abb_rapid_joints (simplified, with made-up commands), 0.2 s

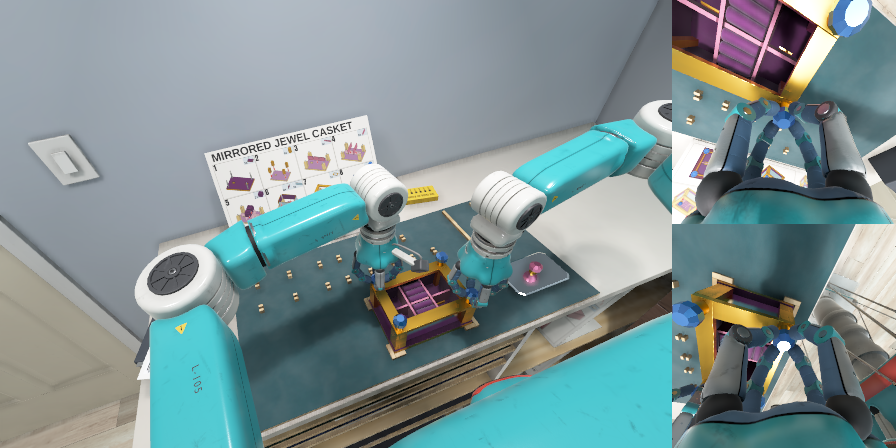R joints 92 49 -73 128 -82 87 125, 327 -114 113, 0 0 -100, -89 46 0, 19, tips 0 -17 122, 17 0 122, 0 16 122, -16 0 123. L joints 91 30 -69 96 -88 94 -115, 426 32 112, 0 0 -100, -95 32 0, 19, tips 0 16 123, 16 0 123, 0 -17 123, -17 0 123. Torso joints 360. Base. Camera 93 191 611, 71 -19 -68, -33 -94 -9
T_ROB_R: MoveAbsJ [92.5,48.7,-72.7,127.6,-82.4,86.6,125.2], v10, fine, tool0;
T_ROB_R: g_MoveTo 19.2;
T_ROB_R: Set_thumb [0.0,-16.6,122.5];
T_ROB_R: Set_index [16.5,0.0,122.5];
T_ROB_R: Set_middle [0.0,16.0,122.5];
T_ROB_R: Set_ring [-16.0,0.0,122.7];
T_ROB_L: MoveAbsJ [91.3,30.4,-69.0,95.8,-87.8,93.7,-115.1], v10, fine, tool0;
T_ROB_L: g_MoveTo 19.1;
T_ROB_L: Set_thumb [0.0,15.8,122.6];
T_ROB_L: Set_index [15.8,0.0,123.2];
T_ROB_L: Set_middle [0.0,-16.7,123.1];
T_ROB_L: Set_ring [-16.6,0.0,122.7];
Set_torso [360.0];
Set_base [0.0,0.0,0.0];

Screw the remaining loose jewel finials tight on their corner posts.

T_ROB_R: MoveAbsJ [93.5,49.0,-73.6,127.6,-81.9,85.9,153.5], v20, fine, tool0;
T_ROB_R: g_MoveTo 5.0;
T_ROB_R: Set_thumb [0.0,-13.6,121.0];
T_ROB_R: Set_index [10.5,0.0,120.0];
T_ROB_R: Set_middle [0.0,10.0,120.0];
T_ROB_R: Set_ring [-9.5,0.0,120.2];
T_ROB_L: MoveAbsJ [91.1,30.3,-68.6,95.6,-87.9,94.1,-143.7], v10, fine, tool0;
T_ROB_L: g_MoveTo 4.7;
T_ROB_L: Set_thumb [0.0,11.8,120.5];
T_ROB_L: Set_index [9.3,0.0,120.3];
T_ROB_L: Set_middle [0.0,-10.2,120.1];
T_ROB_L: Set_ring [-10.1,0.0,119.7];
Set_base [0.2,0.0,0.0];
